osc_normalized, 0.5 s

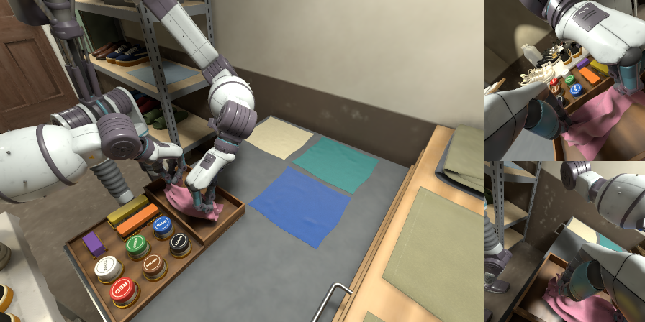R 325 -61 86, -5 -4 -100, 21 98 -5, 0, tips 21 50 154, 30 64 155, 6 60 154. L 490 -86 86, 5 -5 -100, 20 98 -4, 0, tips 19 -56 152, 31 -66 155, 6 -63 154. Base. Camera 804 -412 606, -39 66 -64, 87 50 -2

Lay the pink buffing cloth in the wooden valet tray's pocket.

[0.057, 0.052, 0.230, 0.048, 0.010, -0.001, 1.00, 0.000, 0.000, 0.000, 0.000, 0.000, 0.000, 0.000, 0.000, 0.000, 0.020, 0.035, 0.227, 0.037, -0.054, 0.000, 1.00, 0.000, 0.000, 0.000, 0.000, 0.000, 0.000, 0.000, 0.000, 0.000, 0.000, 0.000, 0.000]
